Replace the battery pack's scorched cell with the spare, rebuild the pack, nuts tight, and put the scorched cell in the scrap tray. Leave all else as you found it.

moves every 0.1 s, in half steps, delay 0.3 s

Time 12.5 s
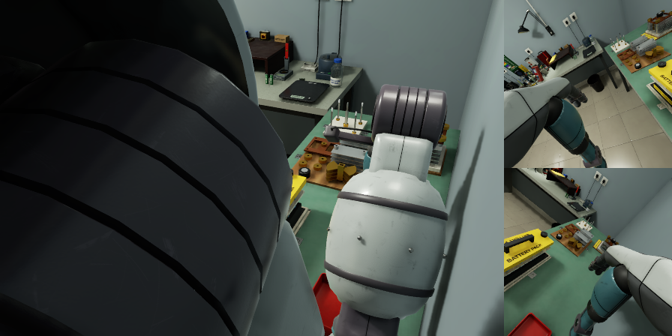C532 R554613400500600501531499595119t521486652i530630654m506630655e519639300 L432604448501600500470500405119t521513652i530370654m506370654e332605381

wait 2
B500501499
B500503498
B500505496
B500506495
B500507494
B500508493
B501510491
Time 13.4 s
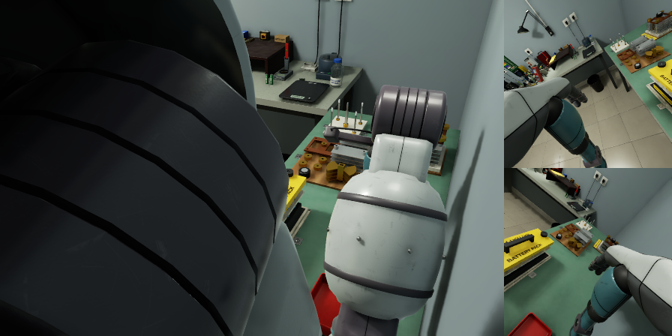C532 R553613400500600501531499595119t521486652i530630654m506630655e518639300 L432604448501600500469500405119t521513652i530370654m506370654e332605382

B501511490
B500513489
B500514488
B500516486
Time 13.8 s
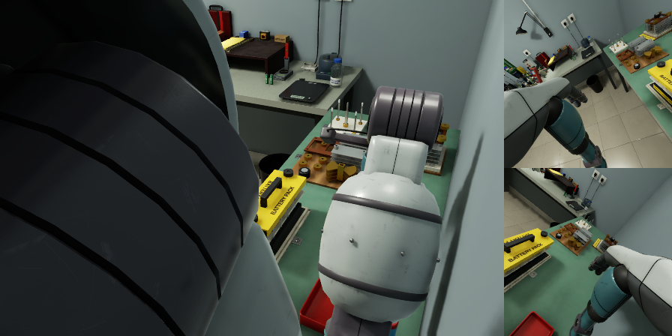C532 R552613398500600501533499594119t521486652i530630654m506630655e515639299 L432604449501600500467500405119t521513652i530370654m506370654e330605385

B501517485
B501518484
B501519483
B501520482
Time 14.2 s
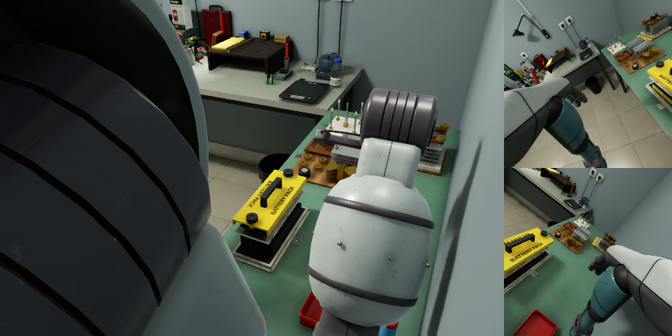C532 R551613396500600501536499593119t521486652i530630654m506630655e510639299 L432604451501600500464500407119t521513652i530370654m506370654e329605391

B501522481
B501523480
B501525478
B501526477
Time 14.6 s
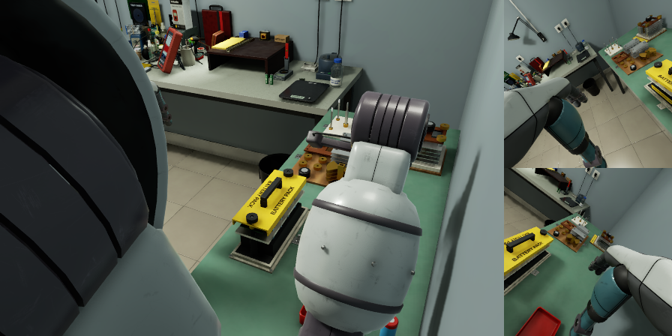C532 R549613393500600501541499591119t521486652i530630654m506630655e503639298 L433604454501600500460500408119t521513652i530370654m506370654e326605398

B501527477
B501527476
B501528475
B501530473
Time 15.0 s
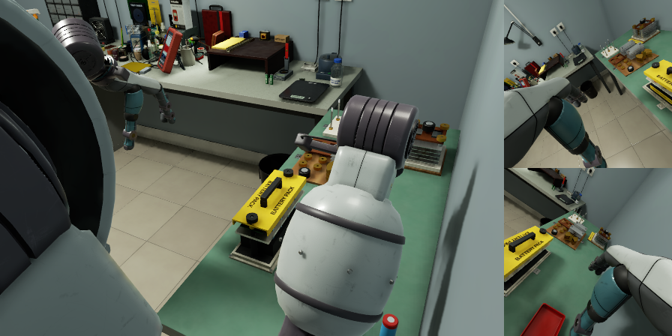C532 R546613390500600501546499589119t521486652i530630654m506630655e494639297 L434604457501600500454500411119t521513652i530370654m506370654e324605408

B502531473
B502532472
B502533471
B501534470
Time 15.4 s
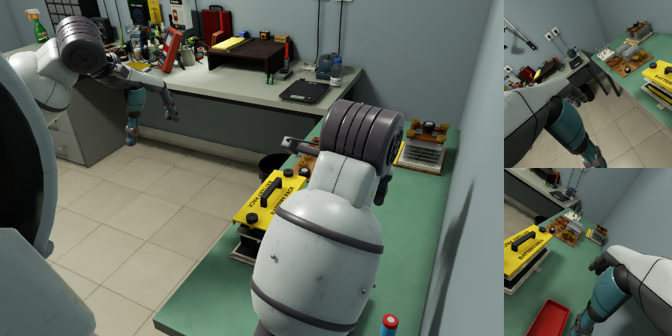C532 R542613386500600501552499585119t521486652i530630654m506630655e484639297 L435604461501600500448500415119t521513652i530370654m506370654e322605420

B501535469
B502536469
B502537468
B502538467
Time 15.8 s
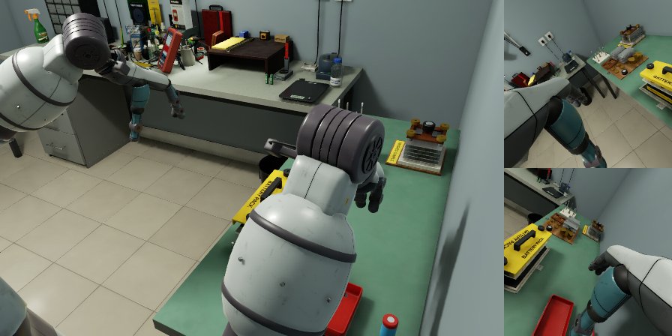C532 R537613382501600501559499581119t521486652i530630654m506630655e472639298 L437604465501600500441500419119t521513652i530370654m506370654e321605434

B502538466
B502539466
B502539466
B502540465
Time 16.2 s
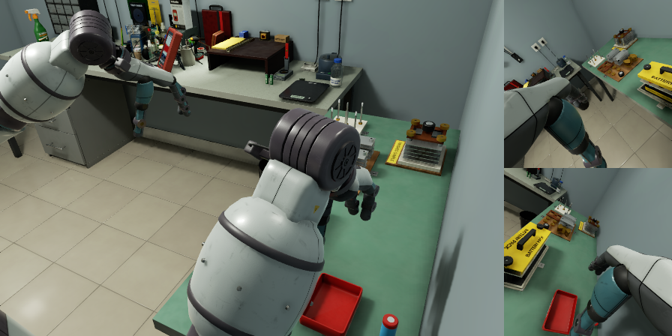C532 R531613378501600501566499575119t521486652i530630654m506630655e459639300 L439604470501600500434500425119t521513652i530370654m506370654e321605449

B502541464
B502542464
B502542463
B503542463
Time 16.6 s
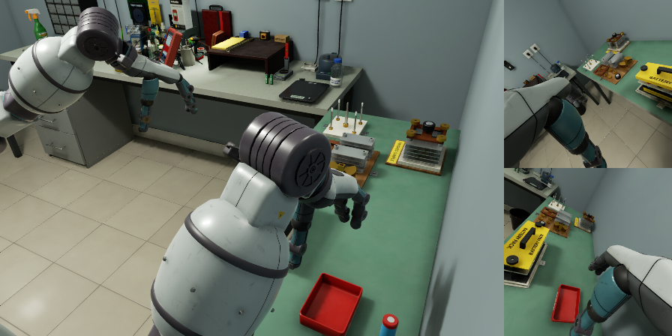C532 R524613374501600501573499568119t521486652i530630654m506630655e445639303 L442604475501600500427500432119t521513652i530370654m506370654e322605465

B503542462
B503543462
B502543462
B502544462
